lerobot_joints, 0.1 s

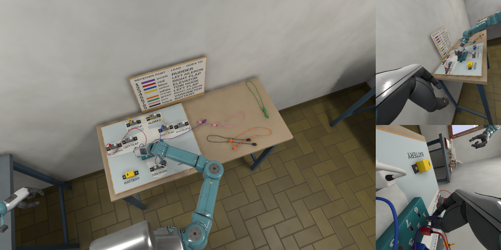R joints 88 41 -80 95 79 -38 -45, 630 -94 62, 59 5 -81, 4 99 9, 0, tips 13 37 124, 19 55 126, 7 45 63. L joints 112 82 -75 90 126 -80 -23, 470 389 242, -4 -31 -95, -75 63 -17, 15, tips 15 -26 124, 15 -68 125, 7 -44 75. Torso joints 227. Base. Camera 92 -227 1356, 41 -12 -90, -32 -95 -2
{"right_j1.pos": 88.0, "right_j2.pos": 40.5, "right_j3.pos": -79.7, "right_j4.pos": 94.6, "right_j5.pos": 79.3, "right_j6.pos": -38.4, "right_j7.pos": -45.3, "right_grip.pos": 0, "right_thumb_x.pos": 12.8, "right_thumb_y.pos": 36.9, "right_thumb_z.pos": 123.8, "right_index_x.pos": 18.5, "right_index_y.pos": 54.6, "right_index_z.pos": 126.2, "right_middle_x.pos": 6.6, "right_middle_y.pos": 45.0, "right_middle_z.pos": 63.0, "left_j1.pos": 112.0, "left_j2.pos": 82.1, "left_j3.pos": -75.0, "left_j4.pos": 90.3, "left_j5.pos": 126.1, "left_j6.pos": -79.6, "left_j7.pos": -22.6, "left_grip.pos": 16, "left_thumb_x.pos": 15.2, "left_thumb_y.pos": -25.8, "left_thumb_z.pos": 124.2, "left_index_x.pos": 15.4, "left_index_y.pos": -68.0, "left_index_z.pos": 125.2, "left_middle_x.pos": 6.6, "left_middle_y.pos": -43.7, "left_middle_z.pos": 74.7, "t1.pos": 227.2, "forward.pos": 0.0, "left.pos": 0.0, "turn_left.pos": 0.0}

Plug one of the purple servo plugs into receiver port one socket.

{"right_j1.pos": 88.0, "right_j2.pos": 40.6, "right_j3.pos": -79.7, "right_j4.pos": 94.3, "right_j5.pos": 79.4, "right_j6.pos": -38.4, "right_j7.pos": -45.5, "right_grip.pos": 0, "right_thumb_x.pos": 17.7, "right_thumb_y.pos": 59.2, "right_thumb_z.pos": 115.1, "right_index_x.pos": 20.8, "right_index_y.pos": 30.3, "right_index_z.pos": 114.7, "right_middle_x.pos": 6.6, "right_middle_y.pos": 45.0, "right_middle_z.pos": 63.1, "left_j1.pos": 112.0, "left_j2.pos": 82.1, "left_j3.pos": -75.0, "left_j4.pos": 90.3, "left_j5.pos": 126.1, "left_j6.pos": -79.6, "left_j7.pos": -22.6, "left_grip.pos": 16, "left_thumb_x.pos": 15.2, "left_thumb_y.pos": -25.5, "left_thumb_z.pos": 124.2, "left_index_x.pos": 14.6, "left_index_y.pos": -67.8, "left_index_z.pos": 125.2, "left_middle_x.pos": 6.6, "left_middle_y.pos": -43.7, "left_middle_z.pos": 74.8, "t1.pos": 227.2, "forward.pos": 0.0, "left.pos": -0.1, "turn_left.pos": 0.0}
